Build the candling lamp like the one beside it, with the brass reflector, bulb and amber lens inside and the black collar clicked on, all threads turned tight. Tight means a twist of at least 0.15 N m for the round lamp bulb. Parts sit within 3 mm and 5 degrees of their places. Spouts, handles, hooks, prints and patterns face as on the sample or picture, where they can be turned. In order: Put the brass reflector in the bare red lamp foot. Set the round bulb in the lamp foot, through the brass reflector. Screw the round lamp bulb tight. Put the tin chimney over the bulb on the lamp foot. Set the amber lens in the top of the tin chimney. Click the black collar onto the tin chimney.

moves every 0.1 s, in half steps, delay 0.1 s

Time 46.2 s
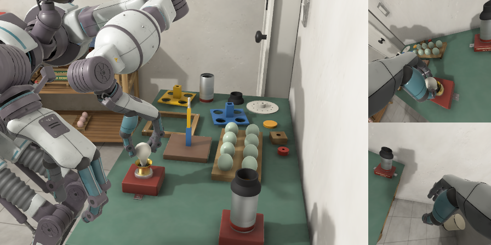C526 R457607389500600500586500450055t521520653i530596655m506596655e323583407 L475635483500600500413500451036t521473653i530415655m506417654e489555572

L500502500500610500500t502479495i499518495e550540600
L500502500498612500500t502477495m501508497
L500502500498612500500e537524616
L500500500498612500500
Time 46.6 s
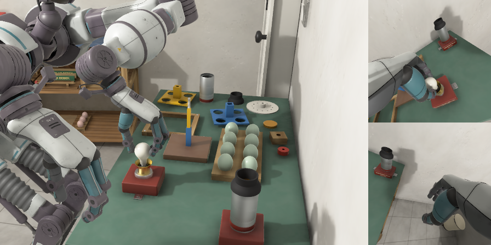C526 R457608389500600500586500450055t521520653i530596655m506596655e323583407 L475635483500600501402500522036t521473653i530415655m506418654e498562590

L500500500498606500500e524528606
L500500502498598502500
L500500502498590502500e514534573
L502500502498582502500
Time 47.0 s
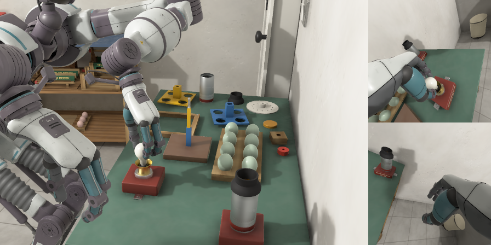C526 R457608389500600500586500450055t521520653i530596655m506596655e323584407 L475636483501600501443500582036t521473653i530415655m506418654e503567610

L502500502498576502500
L502500502498574502500
L502500502498574502500e506542511
Re500500500 L502500502500572502500
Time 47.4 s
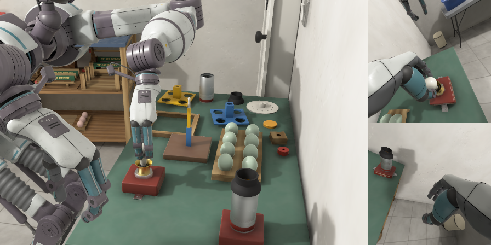C526 R457608389500600500586500450055t521520653i530596655m506596655e323583407 L474636482501600501496499600036t522473653i530415655m506418654e505574618

L502500502500574502500
L502502502500576502500
L502502502500580502500
L502502502500588500500e495554432
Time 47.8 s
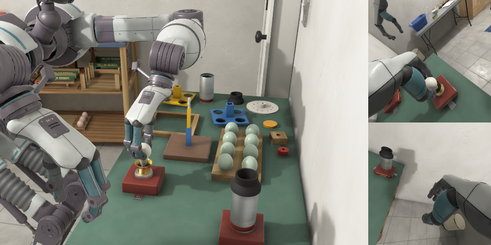C526 R457608389500600500586500450055t521520653i530596655m506596655e323583407 L474636482500600500547500588036t522473653i530415655m506418654e506586615

L502502502502598500500
L502502502502606500500e482524395
L502502502502610500500e476494392
L500502502502612500500e471444391
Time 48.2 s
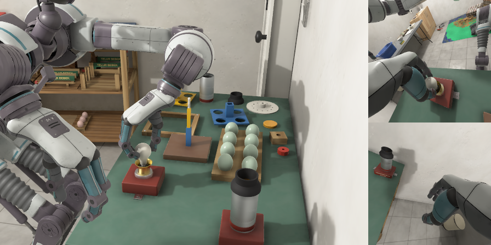C526 R457607389500600500586500450055t521520653i530596655m506596655e323583407 L474635483500600499592500540036t522473653i530415655m506417654e504595599

L500502502502612500500e466424394
Re502508500 L502500500504596499500e464424408
L502500500504570497500t502479495m500507498
L502500502502538498500t500490498i500509498m500503499e485480464
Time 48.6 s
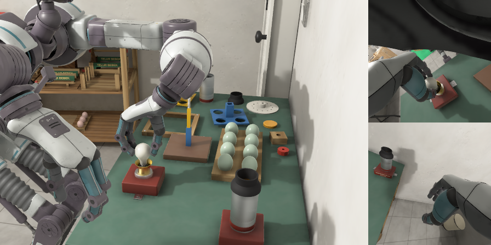C526 R457607389500600500586500450055t521520653i530596655m506596655e323583407 L474635483499600499594500466036t522473653i530415655m506417654e498584579

L502500502t499500500i499500500m500499500
L502500500502498500500t499500500i500499500
L500502500502492500500t500501500m500499500
L500502500500480500500i500499500
